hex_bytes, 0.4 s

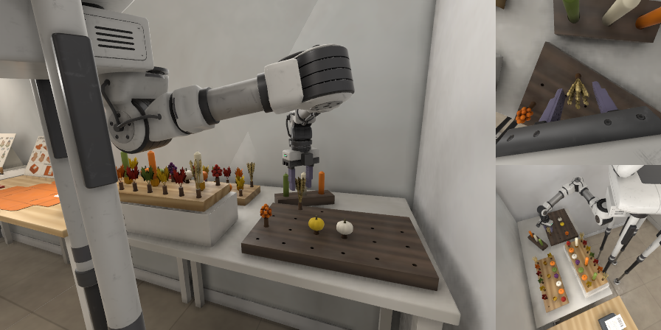R 163 263 786, -1 100 1, 93 0 38, 53. Base. Camera 382, -1 23 97, 100 5 0

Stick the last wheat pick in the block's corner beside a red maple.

7FD802832800800800BB4800800800
